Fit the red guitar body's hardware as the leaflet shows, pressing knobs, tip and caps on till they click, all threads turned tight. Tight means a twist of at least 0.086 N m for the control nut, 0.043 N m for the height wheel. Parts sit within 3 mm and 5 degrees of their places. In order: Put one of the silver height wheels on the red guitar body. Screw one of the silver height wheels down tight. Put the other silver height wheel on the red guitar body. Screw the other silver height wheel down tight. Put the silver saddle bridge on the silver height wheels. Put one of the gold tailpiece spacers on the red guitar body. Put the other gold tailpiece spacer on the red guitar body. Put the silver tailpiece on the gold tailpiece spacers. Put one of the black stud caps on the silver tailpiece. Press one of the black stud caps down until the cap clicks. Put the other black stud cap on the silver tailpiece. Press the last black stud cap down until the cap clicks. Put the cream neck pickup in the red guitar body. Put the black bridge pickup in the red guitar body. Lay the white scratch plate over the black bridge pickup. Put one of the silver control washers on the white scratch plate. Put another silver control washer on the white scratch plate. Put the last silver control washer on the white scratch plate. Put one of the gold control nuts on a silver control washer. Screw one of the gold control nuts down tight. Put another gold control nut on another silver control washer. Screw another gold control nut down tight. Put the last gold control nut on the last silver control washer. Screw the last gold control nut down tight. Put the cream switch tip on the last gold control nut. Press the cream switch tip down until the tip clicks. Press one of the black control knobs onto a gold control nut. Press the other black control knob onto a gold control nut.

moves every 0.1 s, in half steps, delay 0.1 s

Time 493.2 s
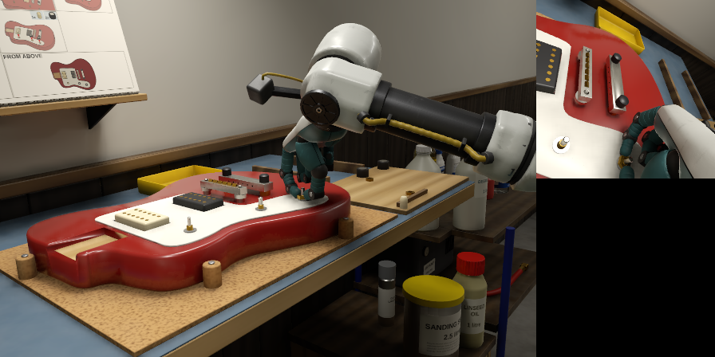C514 R514548425500600500469500595003t515534607i521558609m506545570r490542562l478541556e591523367

Rt505506497
Rt502500499i499500499
Rt501499499i499503499
Rt501497499i499505499
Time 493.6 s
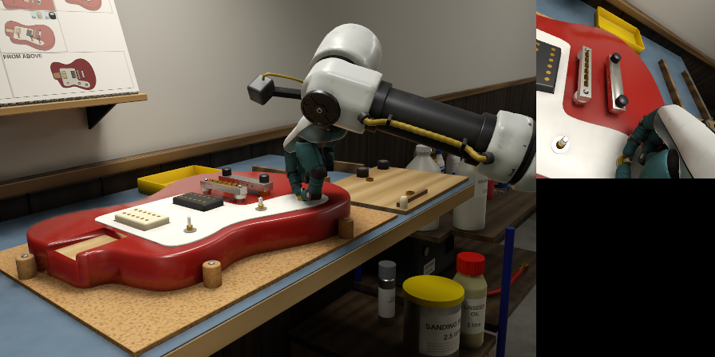C514 R515548425500600500469500595003t518534606i518559609m506545570r490542562l478541556e591523367

Rt500498500i501504500
Rt495499500i505502500
Rt491501500i509498500
Rt489502500i509496500
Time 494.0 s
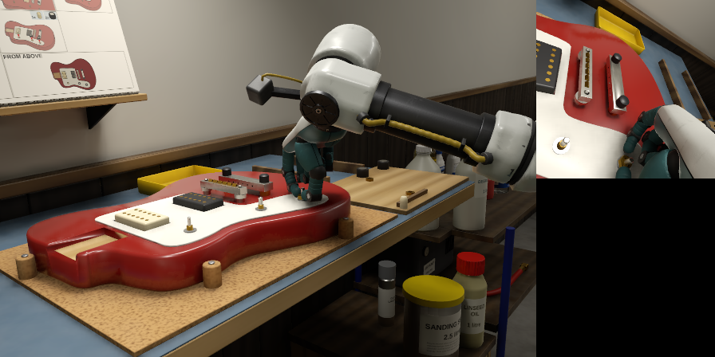C514 R514548425500600500469500595007t514532606i523563608m506545570r490542562l478541556e591523367

Rt493503501i505495500
Rt499505500i500494499
Rt504507499i496493498
Rt505508498i495493498
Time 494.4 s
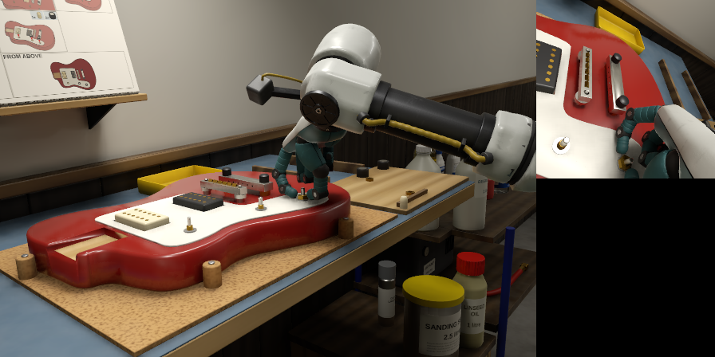C514 R514548425500600500469500595000t508535606i527556608m506545570r490542562l478541556e591523367

Rt506505498
hold
Rt506504498i497495497
Rt506505498
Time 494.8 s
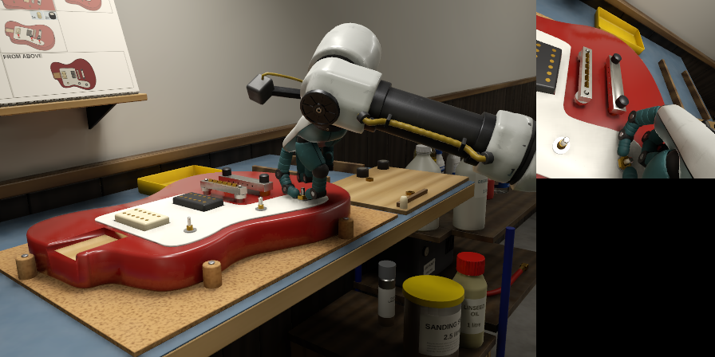C514 R514548425500600500469500595001t510535607i525556609m506545570r490542562l478541556e591523367

Rt507505497i496496496
Rt507505497
Rt506506497i496495497
Rt505506497
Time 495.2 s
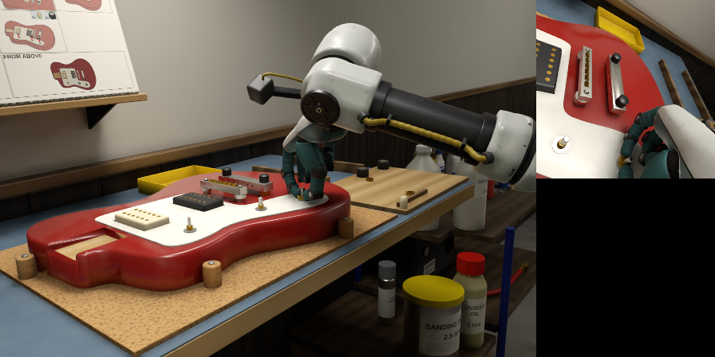C514 R514548425500600500469500595003t516534607i520558609m506545570r490542562l478541556e591523367

hold
Rt502499499i500502499
Rt501498499i499505499
Rt501497500i500505499
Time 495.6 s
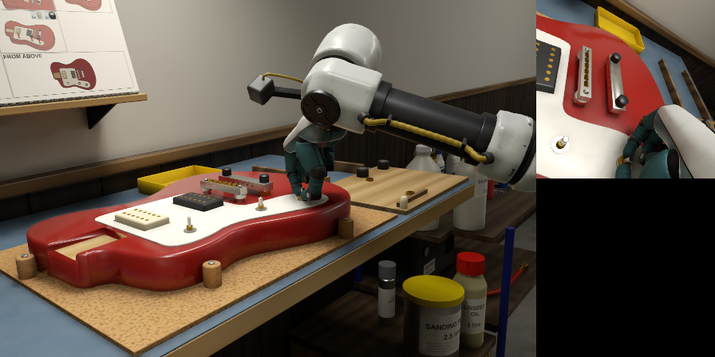C514 R514548425500600500469500595005t519533606i518560608m506545570r490542562l478541556e591523367

Rt497498500i503503500
Rt492500500i507499500
Rt489502500i510497500
Rt491503500i507495500
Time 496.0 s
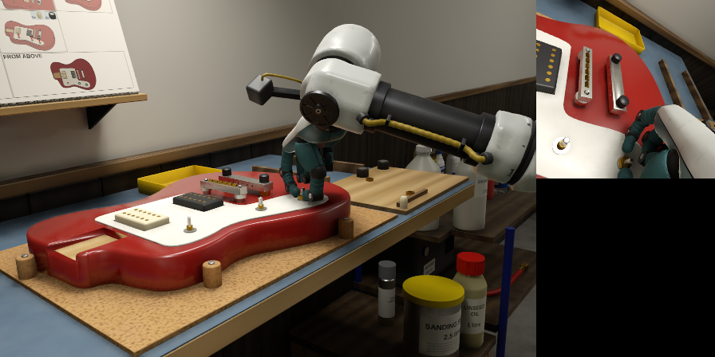C514 R514548425500600500469500595006t511532606i525561608m506545570r490542562l478541556e591523367

Rt497504500i503495499
Rt502506499i497493498
Rt505508499i495492498
Rt506506499
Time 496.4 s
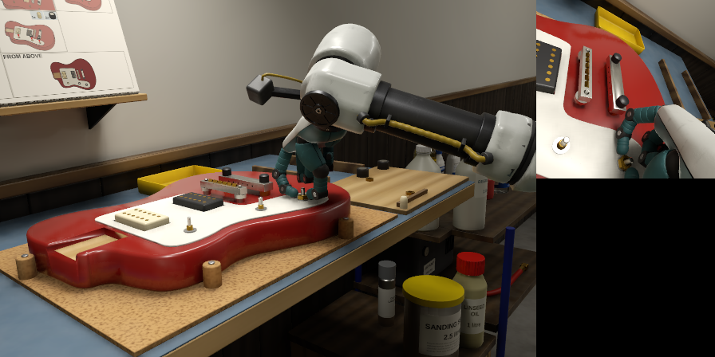C514 R514548425500600500469500595000t508536606i527556608m506545570r490542562l478541556e591523367

Ri497495498
Rt506505497i496495497
Rt506505497i496496497
Rt507505497i496495497
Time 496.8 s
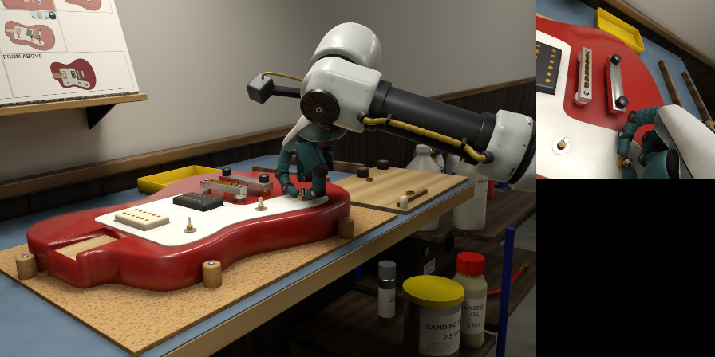C514 R514548425500600500469500595002t511534607i524557609m506545570r490542562l478541556e591523367

Rt506506497i496495497
Rt506506496
Rt505506496i497495496
Rt504506497
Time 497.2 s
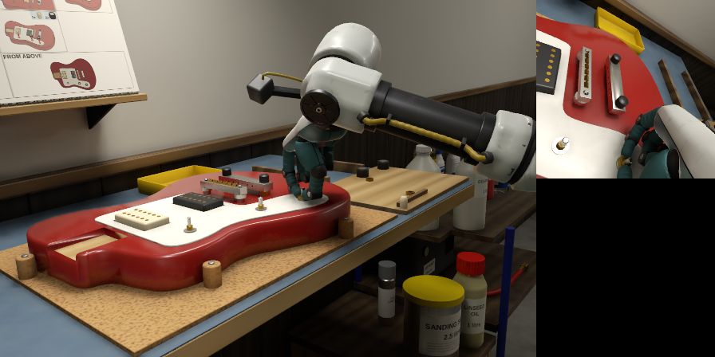C514 R514548425500600500469500595003t517534606i519558609m506545570r490542562l478541556e591523367

Rt502500500i499501499
Rt502498500i500503500
Rt501497500i499505500
Rt498498500i501503500
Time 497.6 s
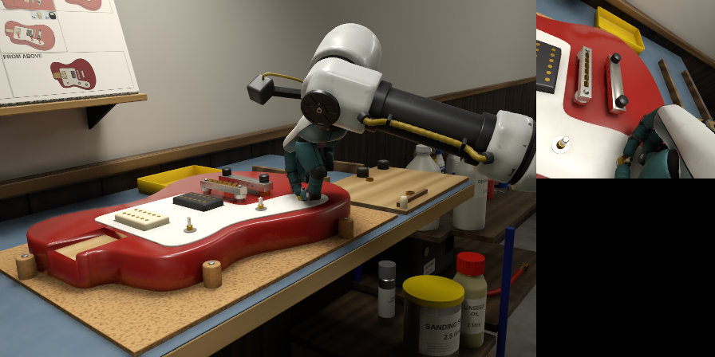C514 R514548425500600500469500595006t519532606i518561609m506545570r490542562l478541556e591523367

Rt493500500i505501500
Rt489501500i509498500
Rt490502500i509496500
Rt495503499i505495499
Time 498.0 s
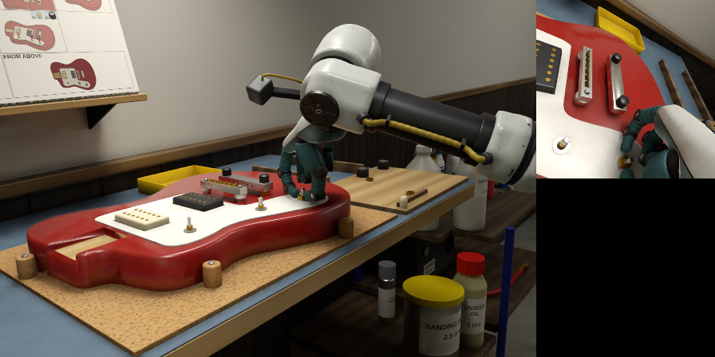C514 R514548425500600500469500595006t509532606i527561609m506545570r490542562l478541556e591523367

Rt501505499i500494498
Rt504507499i496493498
Rt505507499i495493498
Rt505505499
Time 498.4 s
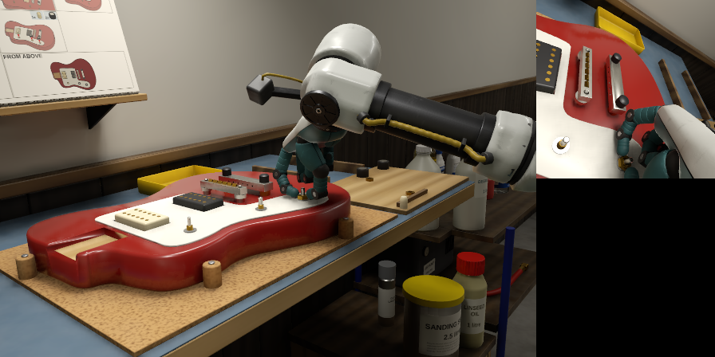C514 R514548425500600500469500595000t508536607i526556608m506545570r490542562l478541556e591523367

Rt506505498i497495498
Ri497495497
Rt507505497i496496497
Rt507505497
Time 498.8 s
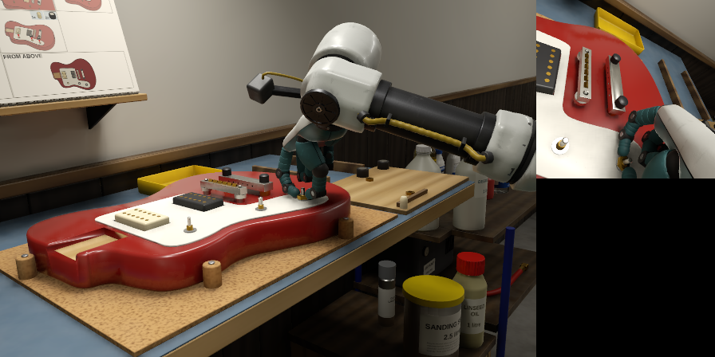C514 R514548425500600500469500595002t511534607i524557609m506545570r490542562l478541556e591523367

Rt507506496i496495496
Rt506506497i497495497
Rt505506497
hold
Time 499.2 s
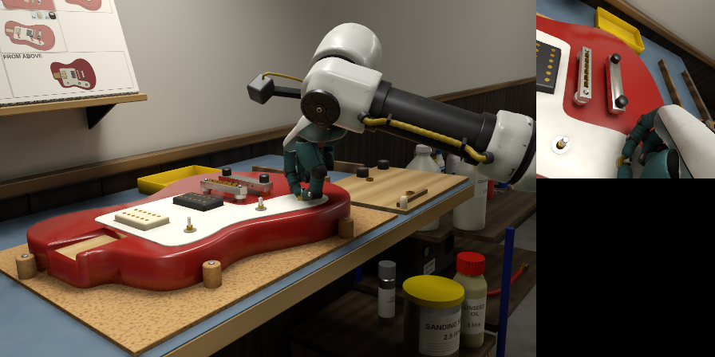C514 R514548425500600500469500595003t517534607i519558609m506545570r490542562l478541556e591523367

Rt502499499i499502499
Rt502497499i499505499
Rt500497500i500505500
R500498498t496499500i504502500
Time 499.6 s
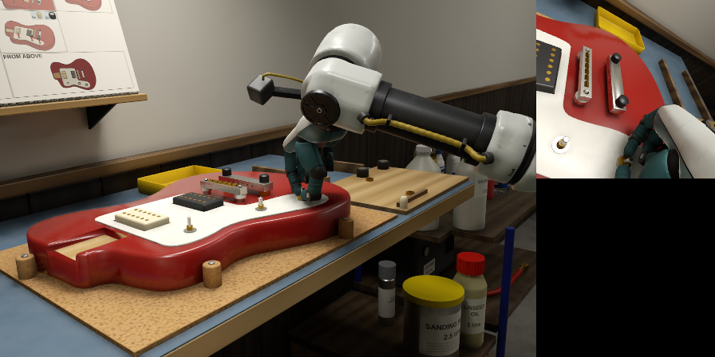C514 R514548425500600500469500595007t519531606i518562608m506545570r490542562l478541556e591523367

Rt491501500i508499500
Rt489502500i509496500
Rt492503500i506496500
Rt498504500i501495499
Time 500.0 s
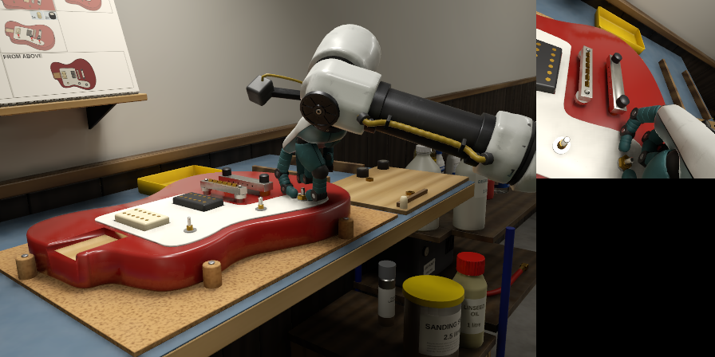C514 R514548425500600500469500595004t507533606i528559608m506545570r490542562l478541556e591523367

Rt503507499i497493498
Rt506508498i496492497
Rt506505499i497495499
hold
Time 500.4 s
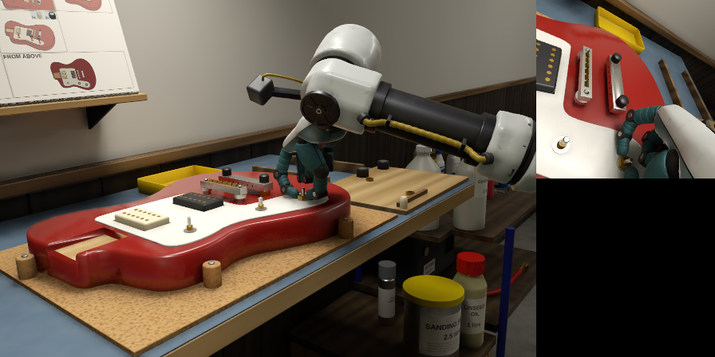C514 R514548425500600500469500595000t508536607i527556608m506545570r490542562l478541556e591523367

Rt506504498i496495498
Rt507504497i496495497
Rt508504497i496496497
Rt508505497i496496497
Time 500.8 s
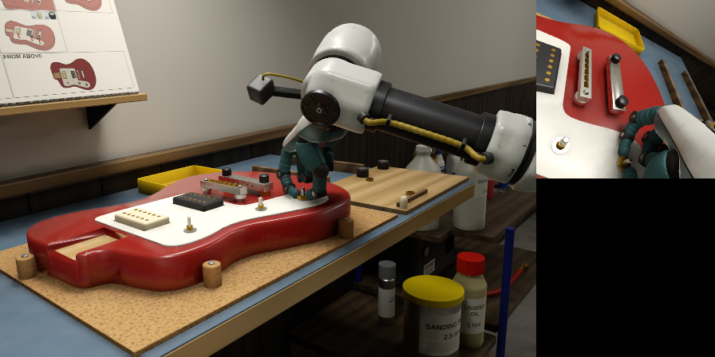C514 R514548425500600500469500595001t510535607i524557609m506545570r490542562l478541556e591523367

Rt509505497i496495497
Ri497495497
Rt507506497
Rt504504497i500495497
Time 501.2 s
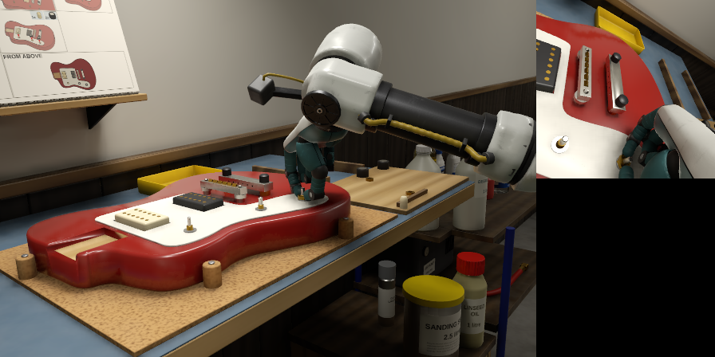C514 R515548425500600500469500595003t515534607i518558609m506545570r490542562l478541556e591523367

Rt504501498i500500498
Rt505498499i500504499
Rt505497500i500504500
Rt502497500
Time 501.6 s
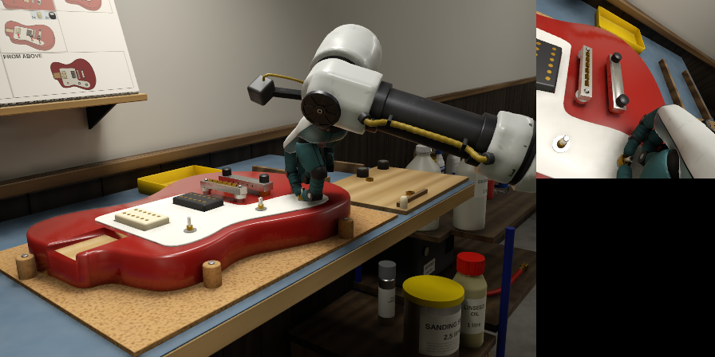C514 R514548425500600500469500595006t519532606i518561608m506545570r490542562l478541556e591523367

hold
Rt499500500i500501500
Rt499500500i500499500
Ri500501500m500500501
Rt499499500i499502499m500499504r500500502l500500501
Rm500499504l501498504
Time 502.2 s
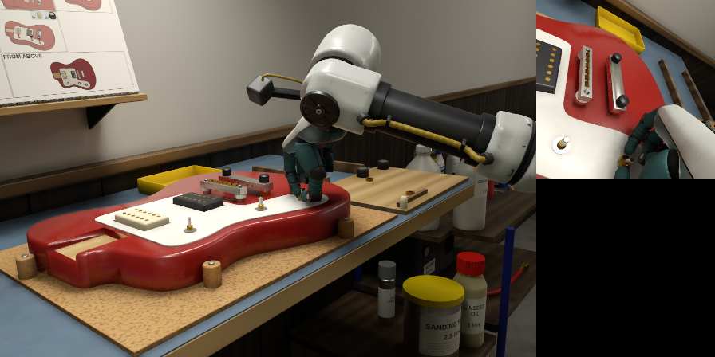C514 R514548425500600500469500595008t518531606i518563608m506545570r490542562l478541556e591523367

R500496498500498500500t499498501m500499503
R500496498500494500500i500501500r500499501
R500496498500488500500t500499500r500499501
R500496498500480500500
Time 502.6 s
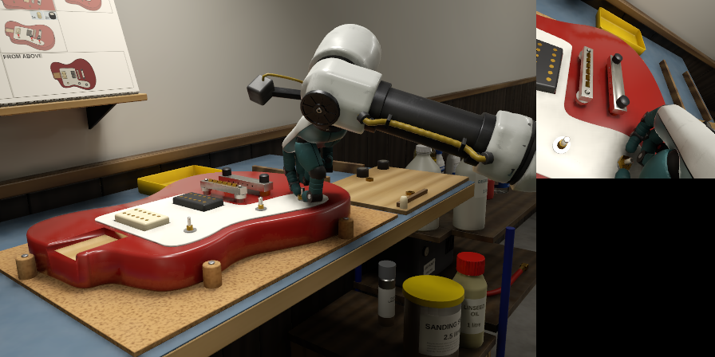C514 R514548425500600500466500594010t517529607i518565608m506544574r490541564l479539559e591523367

R500496498500472502500r500499501
R502498498500468502500
R502496496500470500500
R500496498502478500500
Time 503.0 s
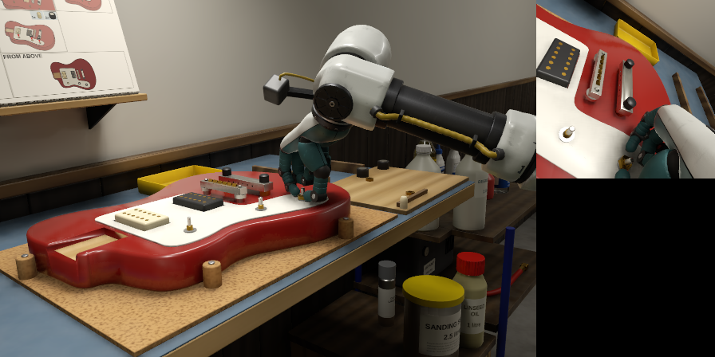C514 R514548425500600500451500587011t517529606i518565608m506544574r490540565l479539560e595524369

R500496498500484500500
hold
R500496498
hold
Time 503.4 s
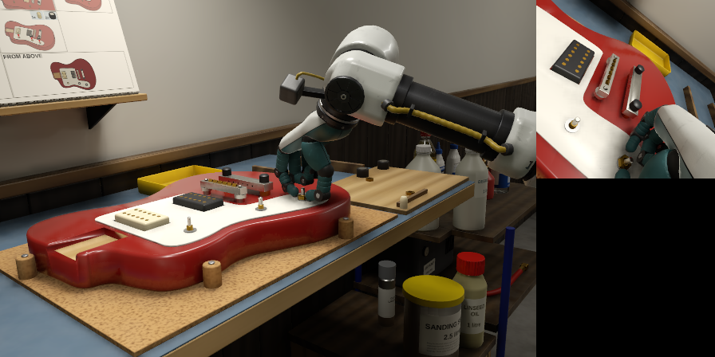C514 R514548425500600500441500580011t517529606i518565608m506544574r490540566l479539560e597524371

hold
Rt500505500i500495500
hold
Ri500495500
Ri500495500
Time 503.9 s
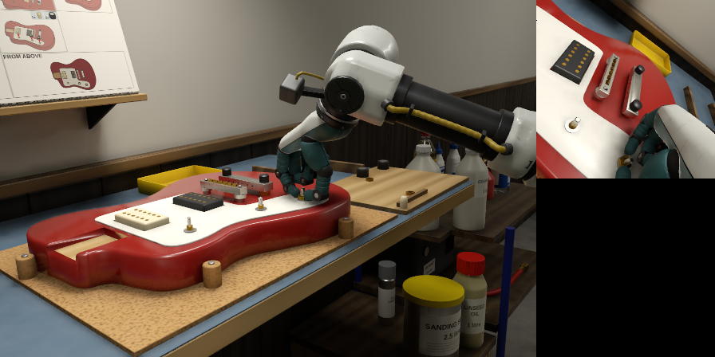C514 R514548425500600500441500580005t517533606i518561608m506544574r490540566l479539560e597524371

Rt500497500i500495500
Ri501495500
Rt501503498i501496497l500500499
Rt501512495i502490493m500500497r500500498l500500498
